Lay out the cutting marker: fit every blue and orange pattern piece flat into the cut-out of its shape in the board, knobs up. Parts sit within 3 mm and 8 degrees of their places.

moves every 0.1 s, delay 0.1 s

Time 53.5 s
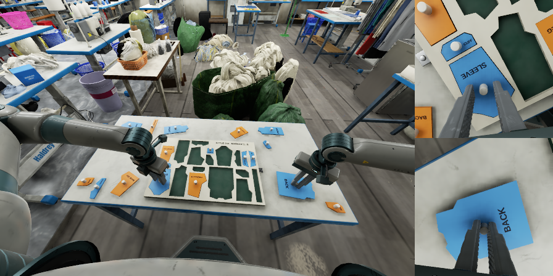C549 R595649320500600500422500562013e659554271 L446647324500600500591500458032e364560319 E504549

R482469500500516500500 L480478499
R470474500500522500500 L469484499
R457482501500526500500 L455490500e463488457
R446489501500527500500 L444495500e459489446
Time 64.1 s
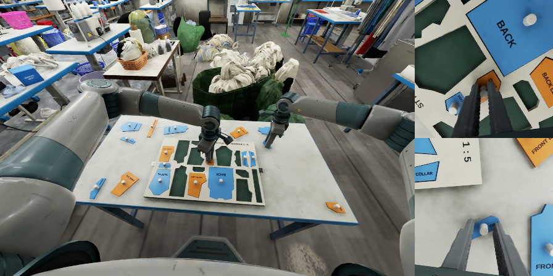C549 R580651378500600500529500596032e631562312 L501649352500600501454501411013e419559348 E504549

hold
hold
hold
R499495499 L499494499
R499487499 L499485499
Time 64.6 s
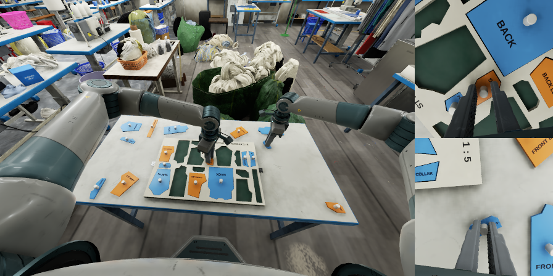C549 R580651378500600500529500596012e631562312 L501649352500600500454500411024e419559348 E504549

R497477498500498499500 L498477498500499500508e498484501
R494469497500495499500 L494472497500496500500
R487467493500490499500e498482504 L486474495500493500500
R477471489500486500500 L475480492500489500500
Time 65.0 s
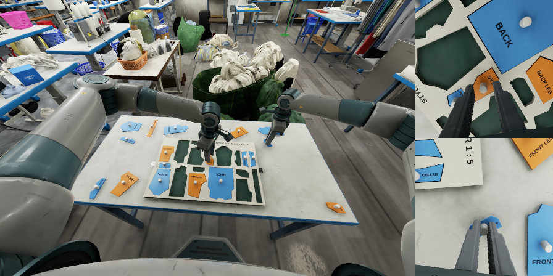C549 R580647377500600500528500596012e631559312 L501645352500600500454500411032e418555348 E504549

R464478484499482500500 L463487488500487500500
R452486479499480500500 L450493484500485500500
R442492475500479500500 L440497481499485500500
R436496472500479500500 L433498479499485500500
